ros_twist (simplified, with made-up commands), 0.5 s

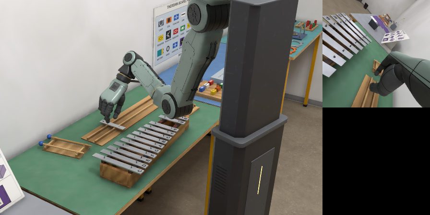R 553 31 120, 17 4 -98, -19 98 1, 15, tips 20 32 149, 20 80 150, 8 53 89, -13 48 79. Base. Camera -778 1049 994, 64 -63 -44, -69 -72 3

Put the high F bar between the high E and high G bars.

twist: {linear: {x: 0.134, y: -0.108, z: -0.076}, angular: {x: 0.02, y: 0.01, z: 0.07}}
gripper: {position: 0.015}
thumb: {thumb_x: 0.000, thumb_y: 0.000, thumb_z: 0.000}
index: {index_x: 0.000, index_y: 0.000, index_z: 0.000}
middle: {middle_x: 0.000, middle_y: 0.000, middle_z: 0.000}
ring: {ring_x: 0.000, ring_y: 0.000, ring_z: 0.000}
cmd_vel: {linear: {x: 0.000, y: 0.000}, angular: {z: 0.000}}
